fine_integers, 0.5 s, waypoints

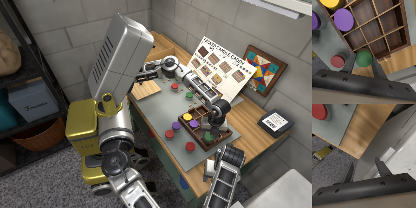R 388 -295 118, 0 0 -100, 89 -45 0, 62. L 470 -87 84, 0 0 -100, 93 -37 0, 46. Base. Camera 117 -467 818, 15 65 -74, 97 -23 -1
38779,-29493,11849,26723,16507,-51,6211,46964,-8683,8381,25957,17635,-12,4605,0,0,0

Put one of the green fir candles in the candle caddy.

38769,-29486,11858,26722,16500,-48,6211,46981,-8700,6262,25945,17633,-5,6005,-10,0,-1
